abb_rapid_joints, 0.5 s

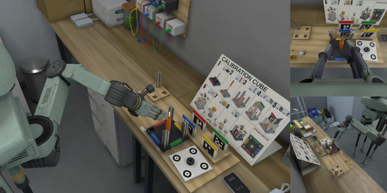R joints -65 95 63 138 109 92 -74, 684 -16 190, 70 2 -71, 4 -100 1, 40. Torso joints 551. Base. Camera 250 -649 985, 37 63 -68, 86 -50 1
MoveAbsJ [-65.0,95.1,63.1,138.3,109.3,92.0,-73.6], vmax, fine, tool0;
g_MoveTo 39.6;
Set_torso [550.8];
Set_base [0.0,0.0,0.0];

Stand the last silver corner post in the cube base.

MoveAbsJ [-76.4,87.6,67.1,125.9,111.9,81.3,-49.7], vmax, fine, tool0;
